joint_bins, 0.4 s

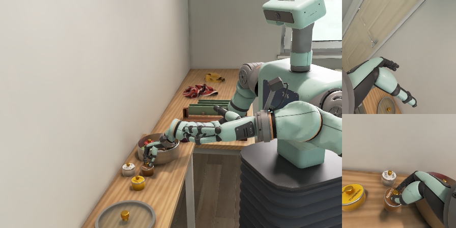R joints 6 27 -8 113 24 -91 116, 475 -325 52, 44 25 -86, 49 -87 0, 4, tips 13 28 105, 13 52 106, 5 37 62. L joints 17 89 6 127 80 -32 137, 462 249 471, 40 -92 -1, -89 -39 23, 81, tips 13 10 103, 18 -89 104, 3 -89 105. Torso joints 334. Base. Camera 713 839 746, -27 -89 -37, -95 31 -6

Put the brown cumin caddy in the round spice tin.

132 129 134 139 141 109 130 0 128 135 126 129 121 126 128 128 124 127 128 129 128 128 128 128 255 128 128 128 128 128 128 128 128 128 128 128 128 128
